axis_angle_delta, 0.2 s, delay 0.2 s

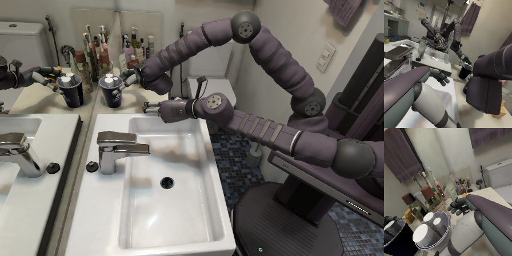R 346 -895 109, 48 -70 -53, -82 -57 0, 114, tips 15 -23 138, 21 107 141, 4 107 140, -12 108 136, -28 109 119. L 370 -614 172, -41 -74 -53, -87 49 0, 108, tips 15 20 139, 23 -103 140, 7 -103 140, -9 -32 70, -22 -32 62. Camera 920 -122 741, -62 -40 -68, -61 78 10

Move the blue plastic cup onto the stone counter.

right position: 1.5 -2.1 -1.9; rotation: -0.82 -0.56 0.12 0.1; gripper: 11.4; thumb: 0.0 0.0 0.0; index: 0.0 0.0 0.0; middle: 0.0 0.0 0.0; ring: 0.0 0.0 0.0; little: 0.0 0.0 0.0
left position: 0.0 0.0 0.0; gripper: 10.8; thumb: 0.0 -0.1 0.0; index: 0.0 0.0 0.0; middle: 0.0 0.0 0.0; ring: 0.0 0.0 -0.1; little: 0.0 0.0 0.0
